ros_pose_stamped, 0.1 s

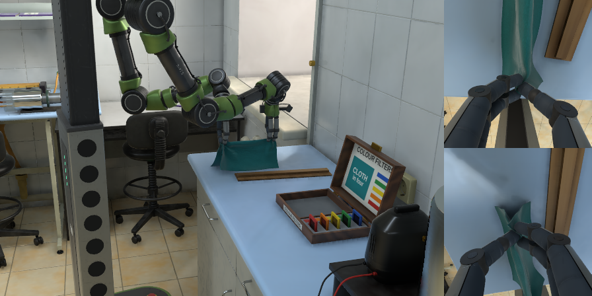R 607 -80 118, -1 -7 -100, -20 -98 8, 0, tips 0 -7 145, 12 4 147, -12 5 147. L 419 -44 119, -1 -5 -100, -19 -98 5, 0, tips 0 9 145, 12 -2 147, -12 -2 146. Base. Camera -377 -1771 759, 39 86 -33, 91 -41 1
right_pose: {position: {x: 0.6068, y: -0.0798, z: 0.1179}, orientation: {x: 0.994, y: -0.100, z: -0.002, w: 0.038}}
right_gripper: {position: 0.0000}
right_thumb: {thumb_x: 0.0000, thumb_y: -0.0067, thumb_z: 0.1453}
right_index: {index_x: 0.0115, index_y: 0.0038, index_z: 0.1468}
right_middle: {middle_x: -0.0115, middle_y: 0.0047, middle_z: 0.1471}
left_pose: {position: {x: 0.4188, y: -0.0437, z: 0.1192}, orientation: {x: 0.995, y: -0.095, z: -0.001, w: 0.027}}
left_gripper: {position: 0.0000}
left_thumb: {thumb_x: 0.0000, thumb_y: 0.0088, thumb_z: 0.1455}
left_index: {index_x: 0.0115, index_y: -0.0020, index_z: 0.1472}
left_middle: {middle_x: -0.0115, middle_y: -0.0019, middle_z: 0.1465}
base: {forward: 0.0000, left: 0.0000, turn_left: 0.000}

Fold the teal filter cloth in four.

right_pose: {position: {x: 0.5994, y: -0.1132, z: 0.1593}, orientation: {x: 0.990, y: -0.090, z: -0.011, w: 0.103}}
right_thumb: {thumb_x: 0.0000, thumb_y: 0.0133, thumb_z: 0.1344}
right_index: {index_x: 0.0115, index_y: -0.0117, index_z: 0.1387}
right_middle: {middle_x: -0.0115, middle_y: -0.0115, middle_z: 0.1388}
left_pose: {position: {x: 0.4100, y: -0.0806, z: 0.1598}, orientation: {x: 0.992, y: -0.086, z: -0.008, w: 0.097}}
left_thumb: {thumb_x: 0.0000, thumb_y: -0.0113, thumb_z: 0.1349}
left_index: {index_x: 0.0115, index_y: 0.0154, index_z: 0.1385}
left_middle: {middle_x: -0.0115, middle_y: 0.0131, middle_z: 0.1389}
